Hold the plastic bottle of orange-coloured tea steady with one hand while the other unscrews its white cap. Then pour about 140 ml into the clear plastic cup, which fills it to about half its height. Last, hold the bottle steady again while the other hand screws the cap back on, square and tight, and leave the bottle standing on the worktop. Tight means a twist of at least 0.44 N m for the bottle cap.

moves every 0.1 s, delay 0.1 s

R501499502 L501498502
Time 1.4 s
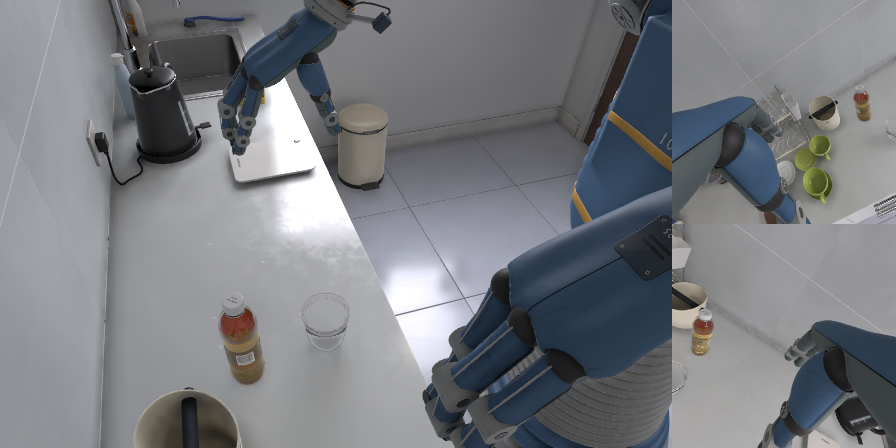C543 R476631453500600500404500471154t526483696i537667699m507668700r478668694e597512499 L545605313500600500596500528153t527517696i537333698m507332700r478331694e686526305

R501498501
Li502500500m501500500r500517502
Li503500500m502500500r500566490
Li504500500m503500500r502592454
Lm503500500r504575417
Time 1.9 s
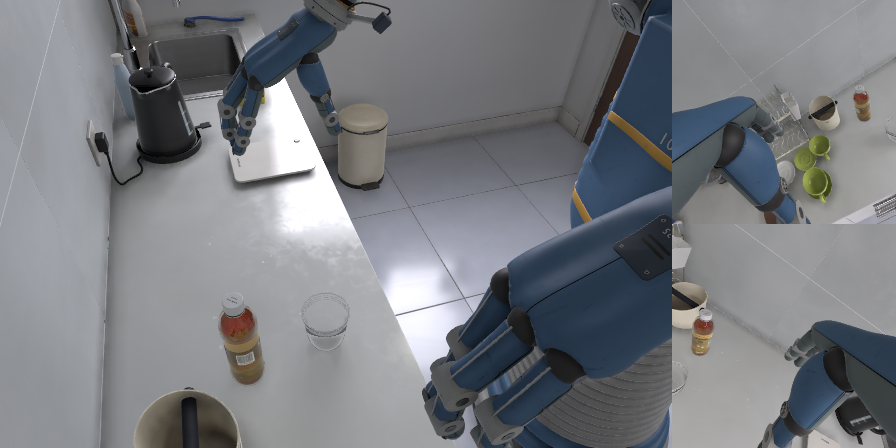C543 R476631453500600500404500471154t526483696i537667699m507668700r478668694e598512498 L545605313500600500596500528153t527517696i540333699m509332700r478382689e686526305

L502498502r504533429
hold
Lr500500490
hold
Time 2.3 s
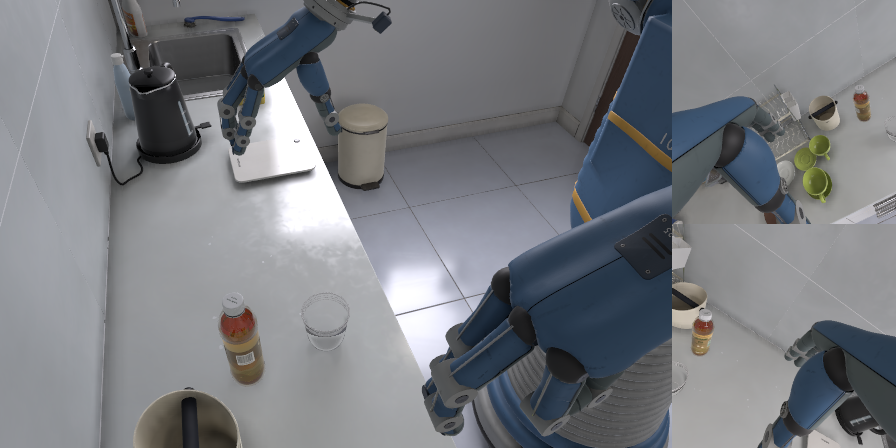C543 R476631453500600500404500471154t526483696i537667699m507668700r478668694e598512498 L546605313500600500596500528153t527518696i541333699m511332700r482436608e687526305

R501501502 L501500501
R501506502e493515497 L501506501e491510501
R501514502e493523497 L501514501e491518501
R501523502e492531497 L501523502e491526501
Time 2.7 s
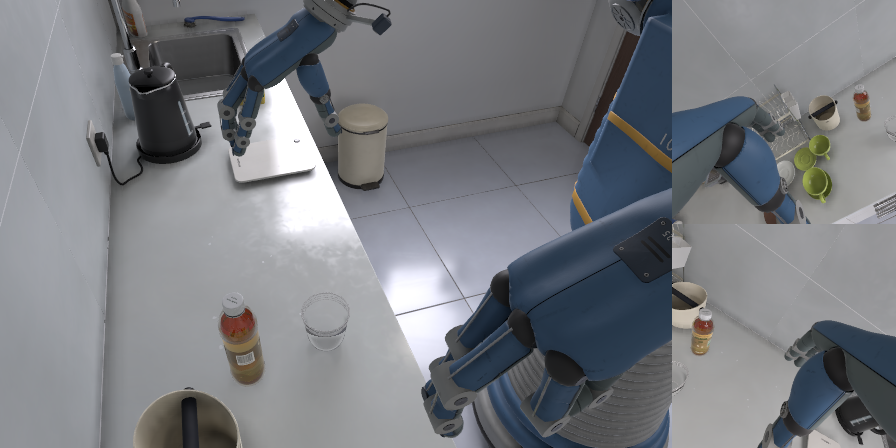C543 R475632453500600500404500471154t526483696i537667699m507668700r478668694e597512498 L546607313500600500596500528153t527518696i541333699m511332700r482436606e686527305

R501530501e491534497 L501529502e491529500
R501530501e491534497 L501529502e491529500
R502528502e492534497 L501527502e492528500
R501524502e493533497 L501523502e492528501
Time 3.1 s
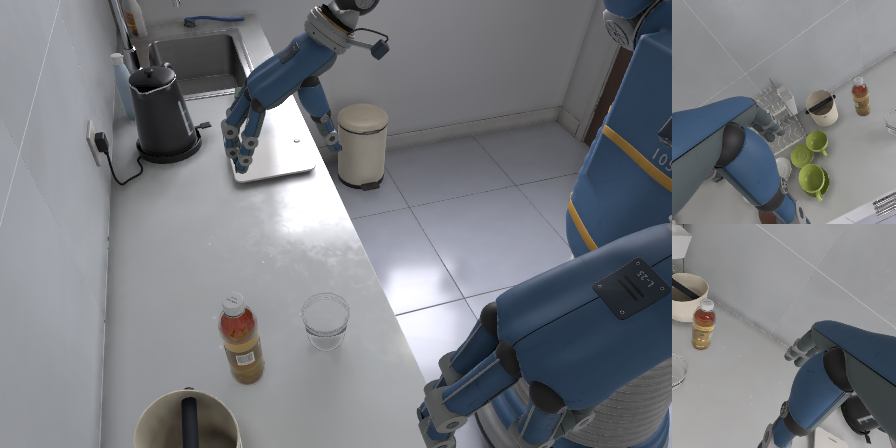C543 R475643453500600500404500472154t526483696i537667699m507668700r478668694e597521498 L545617313500600500596500528153t527518696i541333699m511332700r482436606e686535305

R502524502e493533497 L502523502e492528501
R501524502e493533497 L502524502e492528500
R501525501e493533497 L501524501e491528500
R501524501e493533497 L501523501e491528500
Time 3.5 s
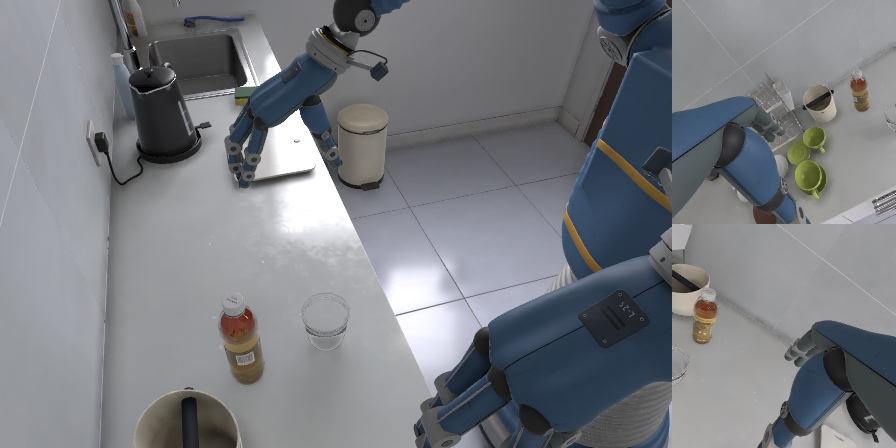C543 R476652453500600500404500472154t526483696i537667699m507668700r478668694e597530498 L546626313500600500596500528153t527518696i541333699m511332700r482436606e686544305

R501523501e494533497 L501522501e492528501
R501520502e495532497 L501519502e492528501
R501513502e495526497 L501512502e492522501
hold
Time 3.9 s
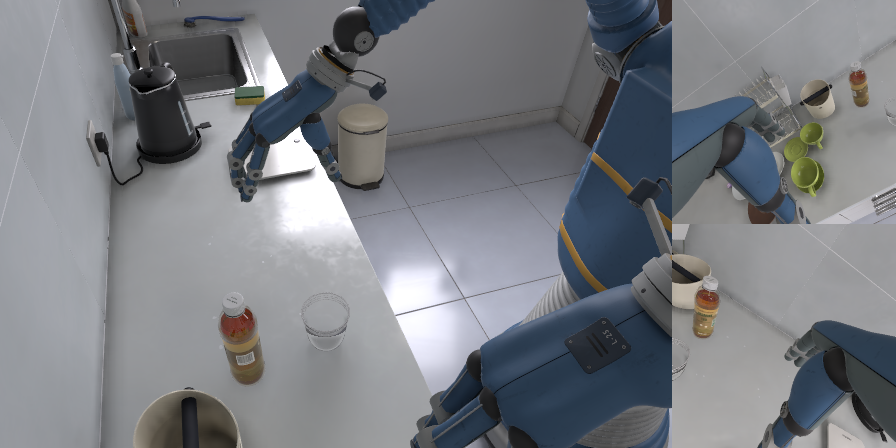C543 R476660453500600500404500471154t526483696i537667699m507668700r478668694e597540498 L546635313500600500596500528153t527518696i541333699m511332700r482436606e686554305

hold
hold
hold
hold
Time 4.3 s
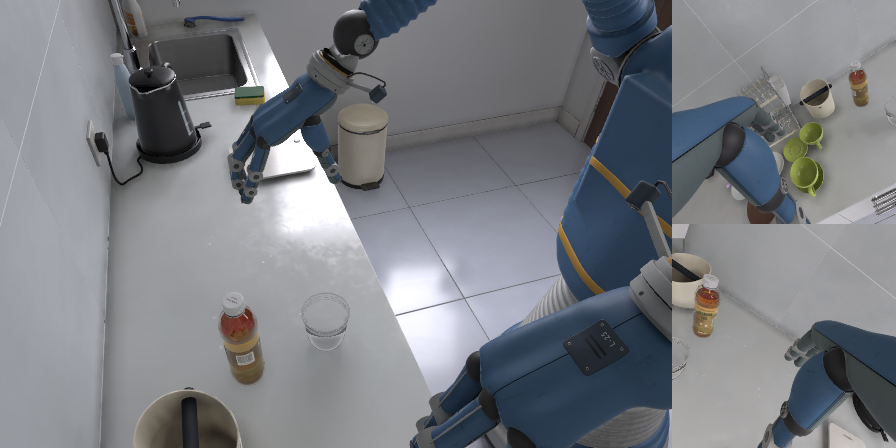C543 R476661453500600500404500471154t526483696i537667699m507668700r478668694e597542499 L546635313500600500596500528153t527518696i541333699m511332700r482436606e686556305

L501500501
R500499500498500500500t500507502i500493501m500492500r500493500
R498500498495500499500t500511502i500489501m500488500r500488500
R494501495491500498500t500511501i500487500m500488500r500488500
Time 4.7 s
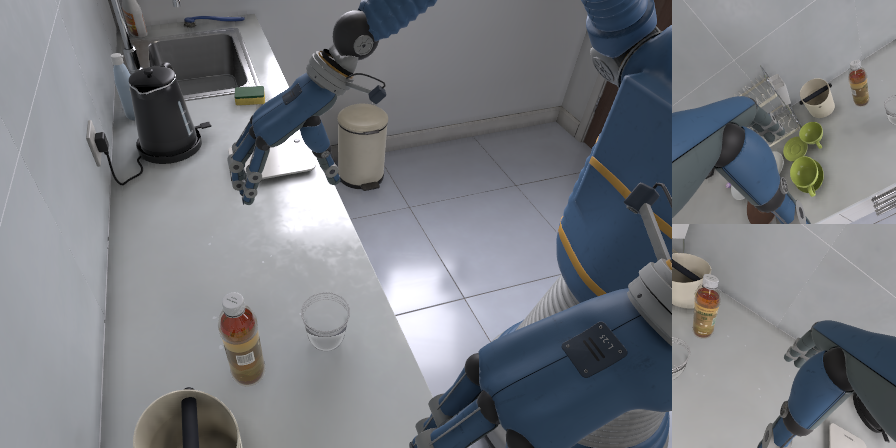C543 R475661453500600499404500471150t526487698i537661700m507663700r478664694e597542499 L546636313500600500596500528153t527518696i541333699m511332700r482436606e686556305

R490503491486501496500t500512500i500488500m500488500r500488500
R487505488481501495500t500510499i500488500m500488500r500488500
R486506486478501495500t500511500i500494500m500489500r500489500
R485505486477501496500t500505500i500495500m500495500r500495500
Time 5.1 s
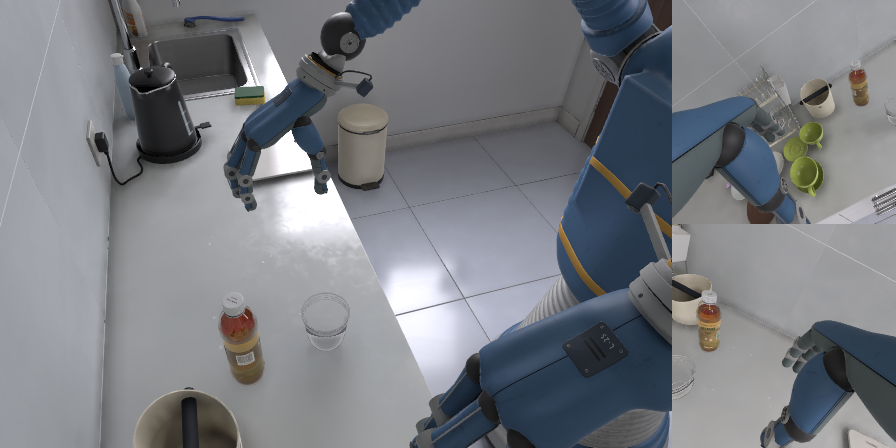C543 R472663448505598484404500472117t527503698i537645700m507646700r478647694e590545509 L545635313500600500596500528153t527518696i541333699m511332700r482436606e686556305

R485505485476501496500t500503500i500498500m500499500r500497500
R485505485476502495500t500513501i500491501m500497500
R485506484476502495500t500502500i500498500m500499500
R485507484476502495500t500511500i500493500m500495500
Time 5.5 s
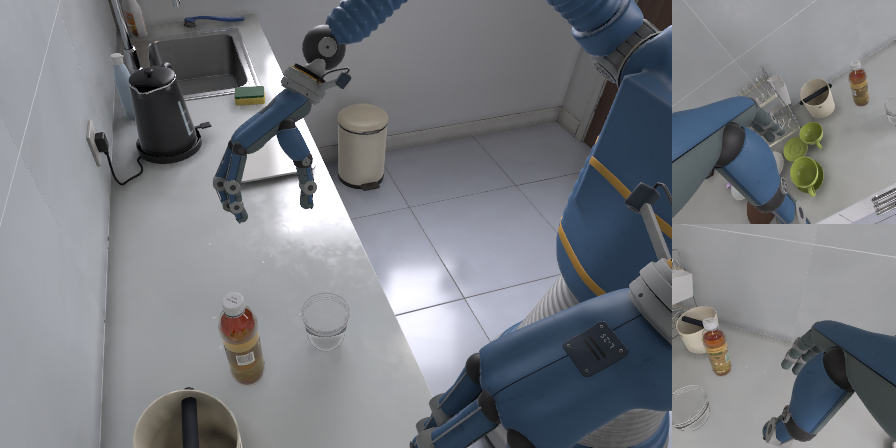C543 R467665440511590459404499473101t527513699i537638700m507642700r478643694e578556527 L546635313500600500596500528153t527518696i541333699m511332700r482436606e687556305

R485507484476502495500t500495499i500504499m499500500
R485508485476502495500m500501500
R485508484475502495500m500502500
R486508483475502495500i500501500
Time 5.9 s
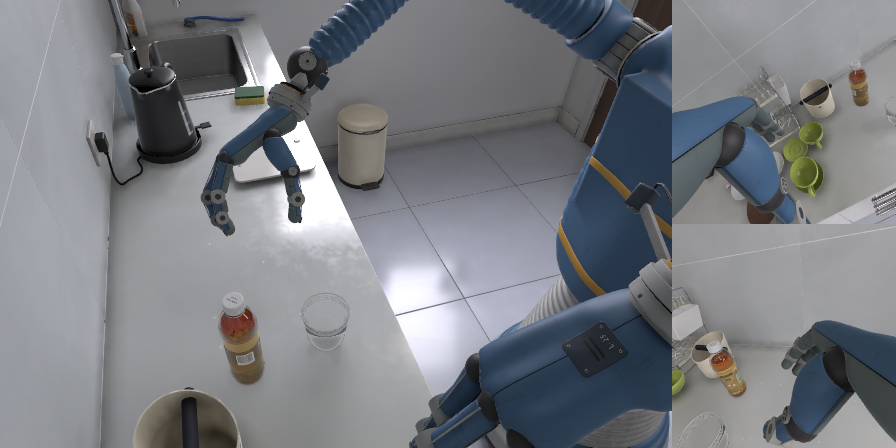C543 R462667432516576437403499474105t527510698i537641699m507641700r478642694e567573541 L545635313500600500596500528153t527518696i541333699m511332700r482436606e687557304

R486509483475502495500
R487509482476503495500
R488511481476503495500
R489512478475503495500
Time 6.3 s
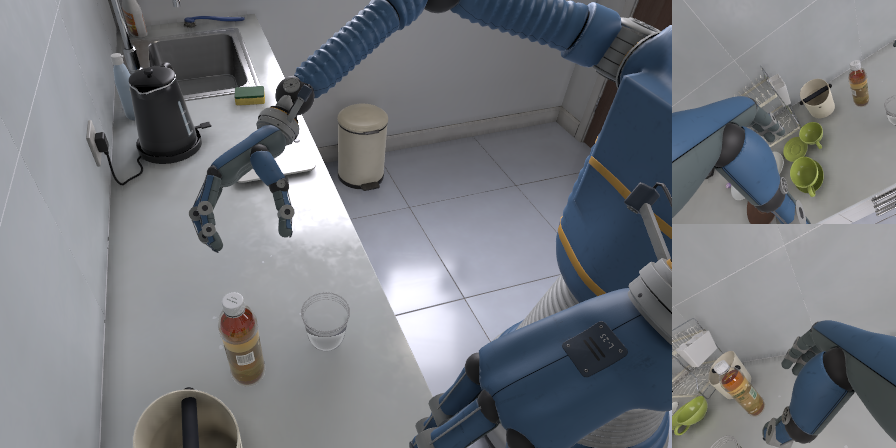C543 R457669425520556419403499475107t527509698i537641699m507641700r478642694e559597550 L545635313500600500596500528153t527518696i541333699m511332700r482436606e687557304

R489513476475503495500
R490515474475503495500
R493517470475503495500
R498521465476503494500
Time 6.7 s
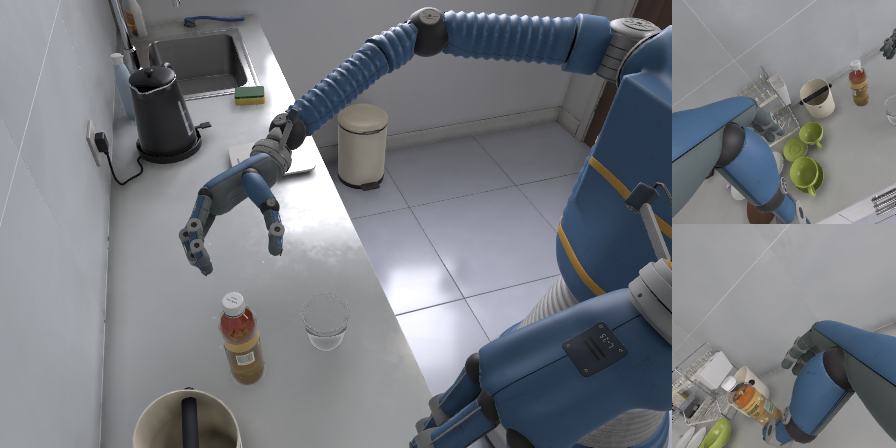C543 R453672415522531407403499476107t527509698i537641699m507641700r478642694e555622548 L545635313500600500596500528153t527518696i541333699m511332700r482436606e687557304

R504525458478504494500
R507525457481504495500
R509521463485503496500
R507514475490503497500
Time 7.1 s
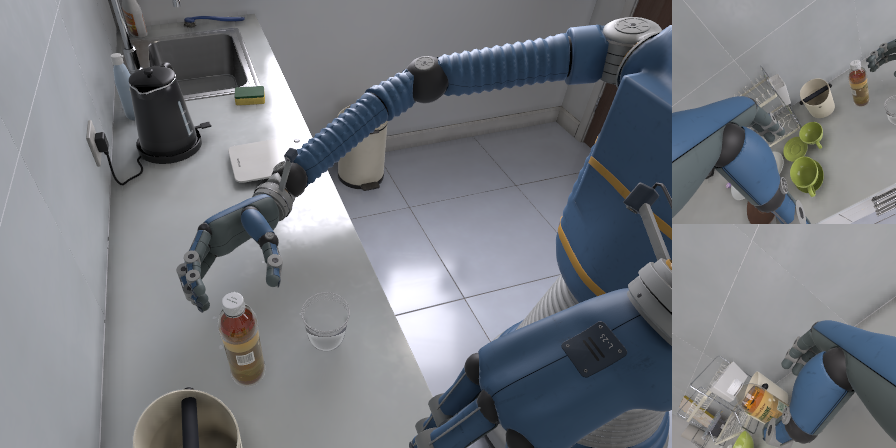C543 R453679401522507403402499478107t527509698i537641699m507642700r478642694e555646536 L545636313500600500596500528153t527518696i541333699m511332700r482436606e687556304

R505506488494502498500
L501497503
hold
hold
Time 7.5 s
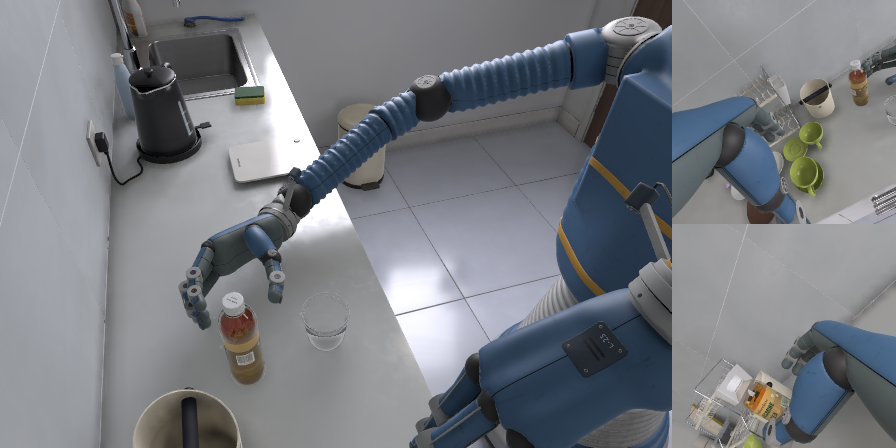C543 R454682396521500402402500479107t527509698i537641699m507642700r478642694e557655529 L545635313500600500596500528153t527518696i541333699m511332700r482436606e687556305

hold
hold
hold
R503497502 L501498501
R503496502
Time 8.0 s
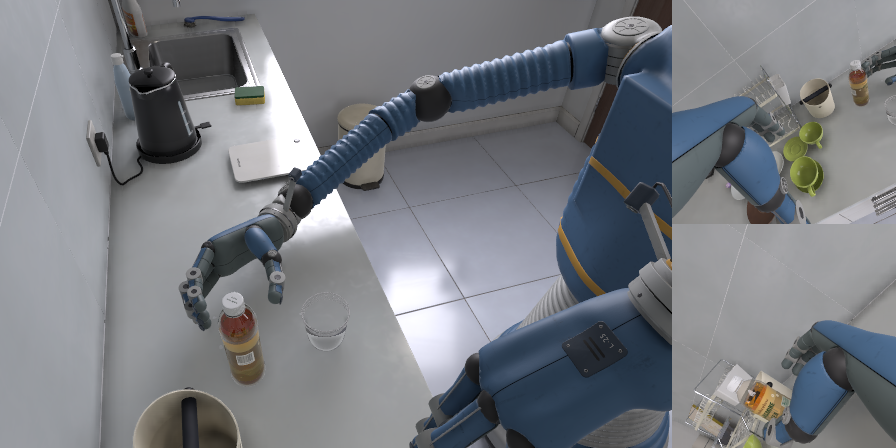C543 R454682395520500402402500480107t527509698i537641699m507642700r478642694e557655529 L545635313500600500596500529153t527518696i541333699m511332700r482436606e687556305

hold
R502497502
hold
hold
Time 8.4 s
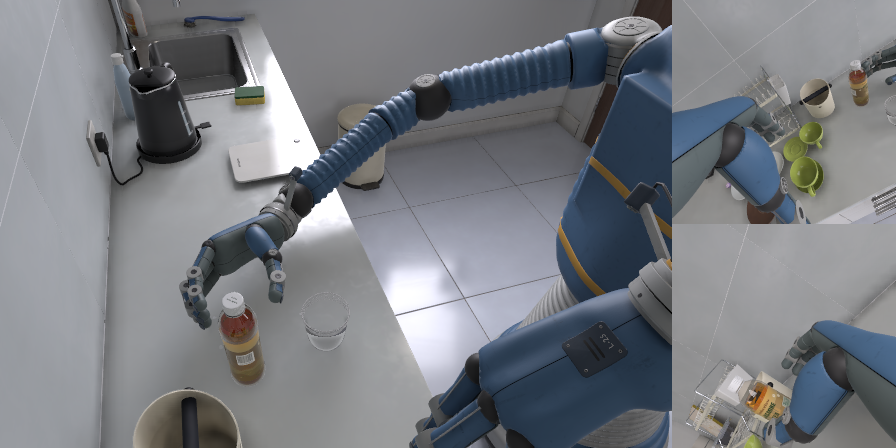C543 R454681396520500402402500480107t527509698i537641699m507642700r478642694e557655530 L545635313500600500596500528153t527518696i541333699m511332700r482436606e687556305

R504499492t500506500i500494500m500495500r500495500
R506500482
R509500470t500506500i500494500m500495500r500495500
R509500465t500505500i500494500m500495500r500495500
R509499466t500505500i500494500m500495500r500495500
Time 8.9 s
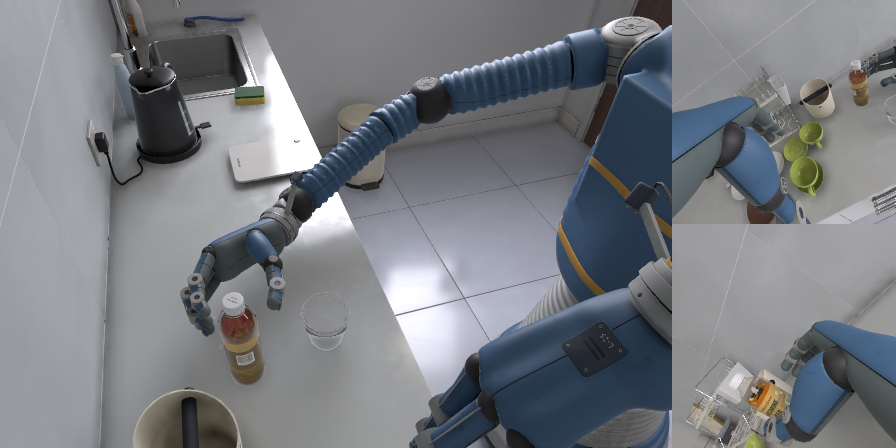C543 R456682390521500402402500479096t527514698i537635699m507637700r478638694e557655526 L545635313500600500596500528153t527518696i541333699m511332700r482436606e687556305

R508499471t499505500i500495500m500495500r500495500
R507498480t499504500i500495500m500495500r500495500
R506498487t500504500i500495500m500495500r500495500
R505498493t500504500i500495500m500495500r500495500
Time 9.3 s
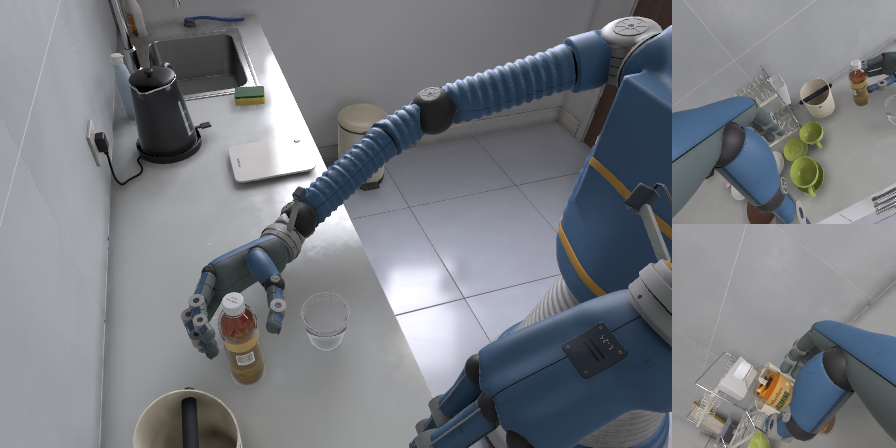C543 R458682379521500402402500479083t526520698i537628699m507630700r478631694e558656517 L545635313500600500596500528153t527518696i541333699m511332700r482436606e687556305

Rt500504500i500495500m500495500r500495500
R502499501t500504500i500496500m500495500r500495500
Rt500504500i500496500m500495500r500495500
Rt500504500i500496500m500495500r500495500 L501498502
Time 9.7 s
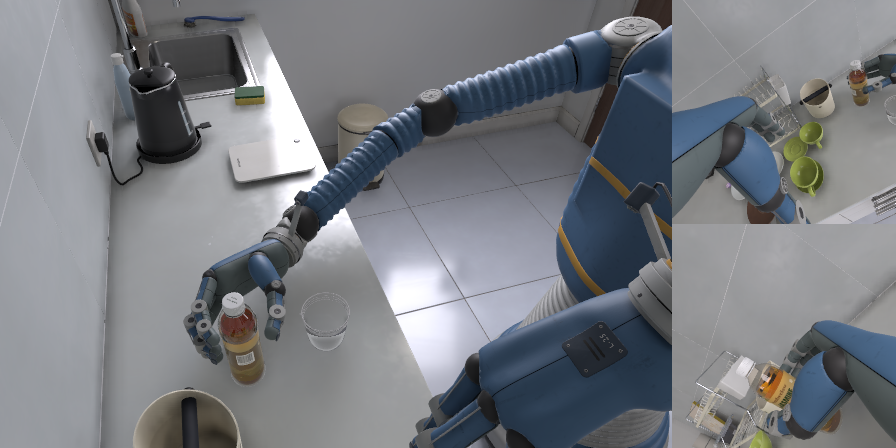C543 R458682377520500402402500480072t526525698i537622699m507624700r478625694e558657515 L545635313500600500596500528153t527518696i541333699m511332700r482436606e687556305

Rt500504500i500496500m500495500r500495500
Rt500504500i500496500m500495500r500495500
Rt500504500i500501500m500495500r500495500
Rt500504500m500501500r500495500
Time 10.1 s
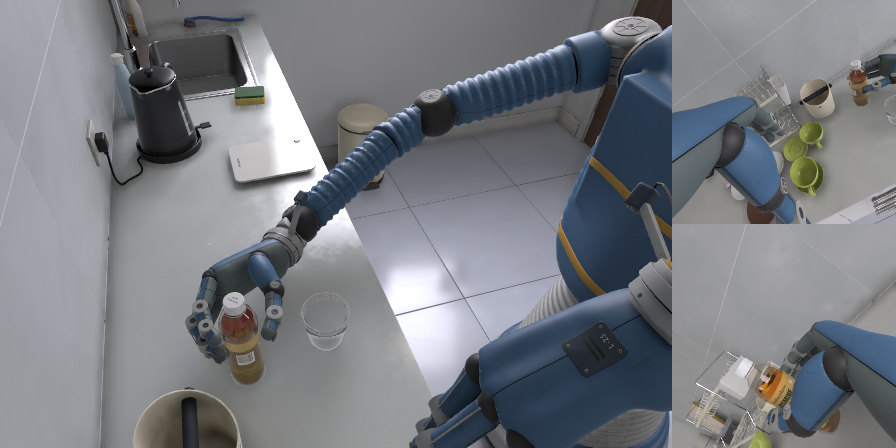C543 R458682377520500402402500480062t527529698i537618699m507618700r478618694e558657515 L545635313500600500596500528153t527518696i541333699m511332700r482436606e687556305

Rt500499500r500499500
Rt501515498i500490499m500494498r500498499
R503498502t502532493i500480497m500488497r500495499
Rt504545487i500474494m500485496r500493499
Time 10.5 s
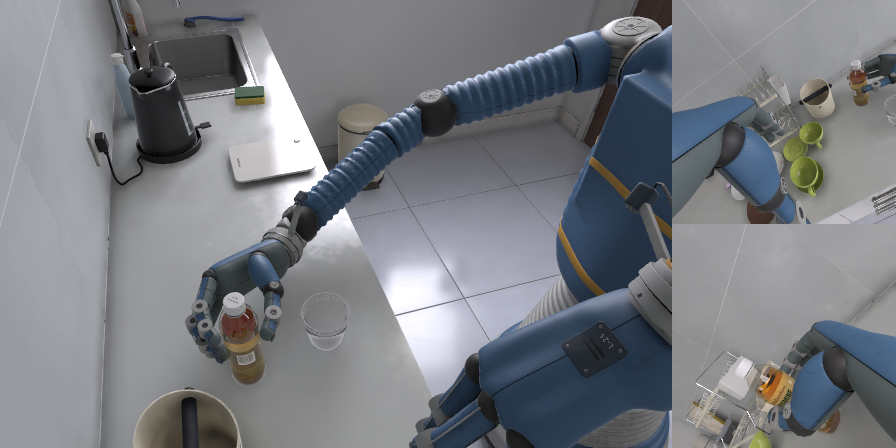C543 R458682377520500402402500480058t527533698i537617699m507617699r478616694e558657515 L545635313500600500596500528153t527518696i541333699m511332700r482436606e687556305

Rr500493499
Rt504543487i499474494m501484496r500493499
Rt503540488r501493499
Rt503538488r501493498
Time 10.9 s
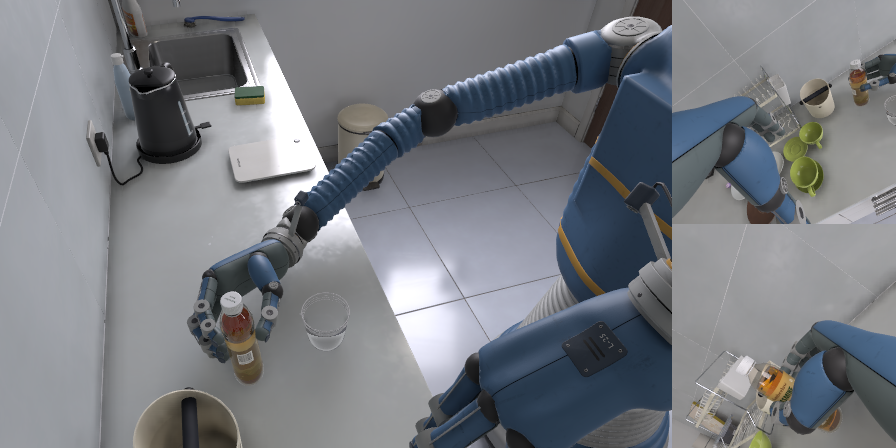C543 R458682377520500402402500480046t528541696i537613699m507613699r478612693e558657515 L545635313500600500596500528153t527518696i541333699m511332700r482436606e687556305

hold
hold
hold
hold
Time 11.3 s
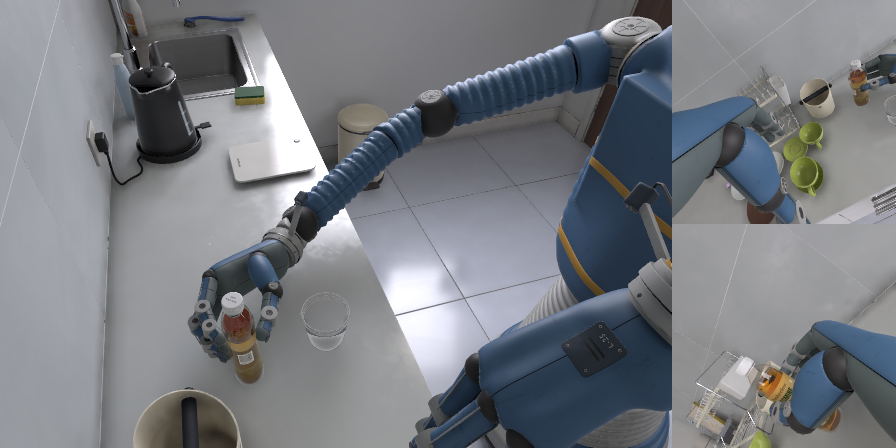C543 R458682377520500402402499480045t527540697i536611699m507611699r478610693e558657515 L545635313500600500596500528153t527518696i541333699m511332700r482436606e687556305

hold
hold
R503491503 L501498504500503500500t500492502i500512501m500508500
R503483503 L501497507500508500500t500489502i500516501m500512500
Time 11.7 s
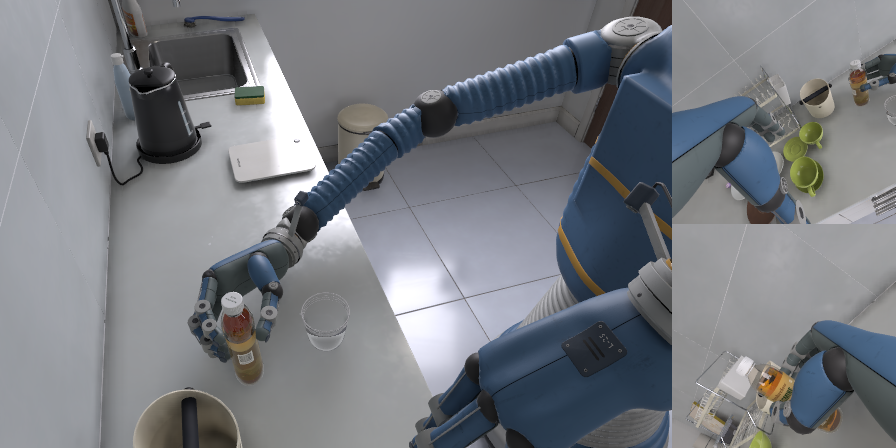C543 R458682377520500402402499480045t527540697i536611699m507611699r478610693e558657515 L545635313500600500596500528153t527518696i541333699m511332700r482436606e687556305

R502470503 L500497512500514500500t500490501i500513500m500512500
R503459501 L499496516500518501500t500489500i500511500m500512500
R503449501 L499495519500521501500t500490500i500512500m500512500
R506443501 L499496519500522500500t500489500i500512500m500512500
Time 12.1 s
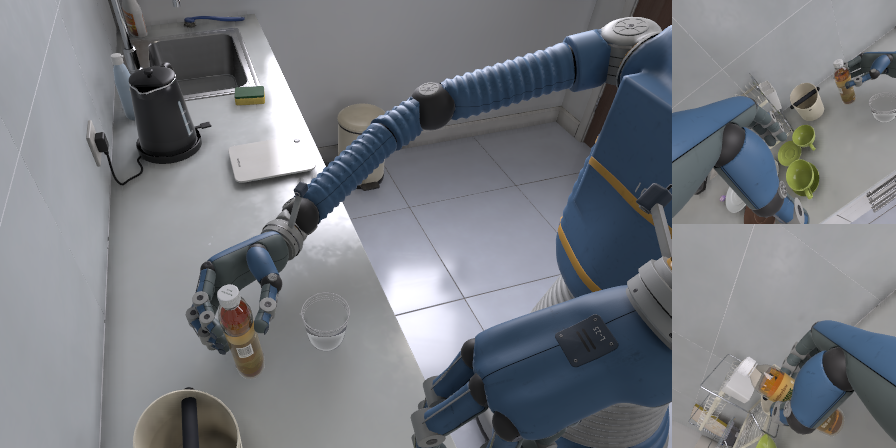C543 R458675377520500402402500480045t527540697i536612699m507611699r479609692e557653519 L545635316500600500599500515128t527504698i541352700m511347699r482436606e686559302

R516442499500501500500 L498495519500523500500t500489500i500512500m500512500
R530447496 L498496520501523500500t500490500i500512500m500512500e479524490
R547461492500502500500 L498496520501523501500t500490500i500512500m500512500e478524491
R557473490499502501500 L499496520501522500500t500490500i500505500m500512500e477522493
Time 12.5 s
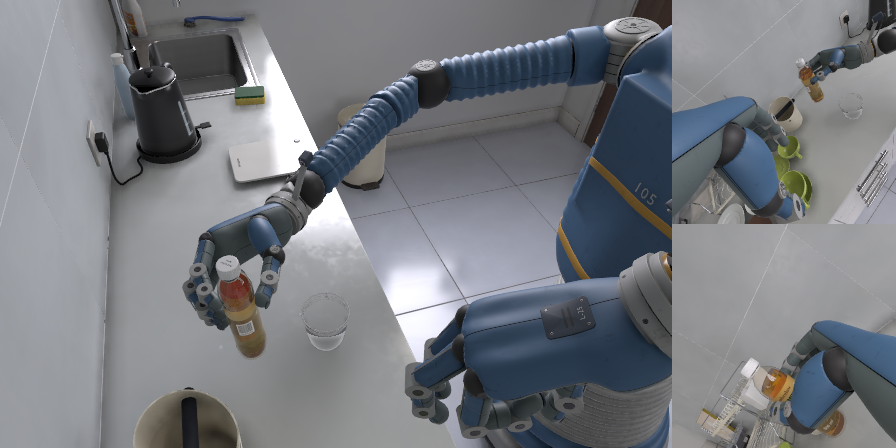C543 R462656377518501402402501482045t527540697i536612699m507611699r479609692e555644529 L544634322500600499599499487097t527490698i541369700m511364700r482436606e684565299

R564486488498502501500 L498496519501522500500t500490500i500504500m500505500
R566493487497501501500 L498496520501522500500t500491500m500505500
R567499487497500500500 L498497520501523500500t500492499i500507499m500505499r500500498
R567503486497500501500 L498497520501523500500t500499500i501500500m500502500r500499500
